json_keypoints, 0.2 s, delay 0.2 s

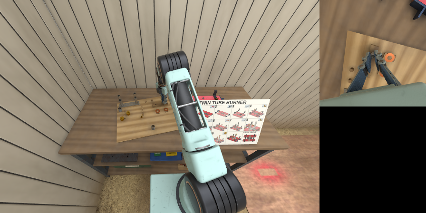R 656 75 53, 7 -8 -99, -76 -65 0, 12. Base. Head -2 48. Camera -2 132 728, 66 -2 -75, -3 -100 0
{"arm": {"points": [648.4, 84.2, 172.2, 668.6, 85.5, 52.9, 644.1, 64.3, 52.9]}, "base": [0.0, 0.0, 0.000], "head": [-0.033, 0.845]}

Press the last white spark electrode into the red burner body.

{"arm": {"points": [648.3, 83.7, 186.9, 664.0, 81.0, 67.5, 648.9, 67.9, 67.5]}, "base": [0.0, -0.1, 0.000]}
